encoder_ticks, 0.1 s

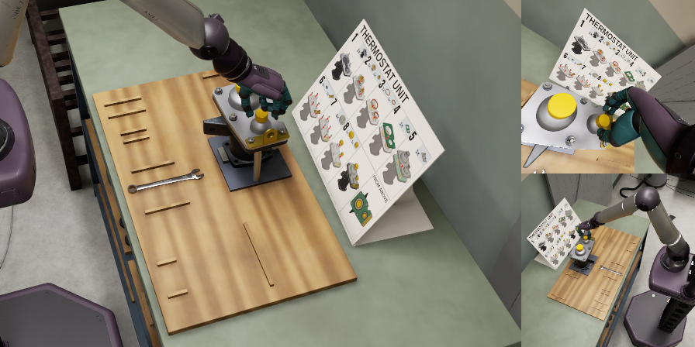R joints -10 34 -15 102 17 8 -6, 614 -17 1031, 0 0 -100, 99 -17 0, 35, tips 15 22 125, 24 71 126, 6 72 125, -10 41 65, -21 39 60. Torso joints 782. Base. Camera 175 -1045 2104, 26 61 -75, 94 -35 5
1937,2439,1879,3209,2243,2141,1976,35,15,22,125,24,71,126,6,72,125,-10,41,65,-21,39,60,782,0,0,2048

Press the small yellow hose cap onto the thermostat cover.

1925,2419,1865,3210,2239,2161,1980,35,15,21,125,24,72,126,6,72,126,-10,40,66,-21,39,60,782,0,0,2048
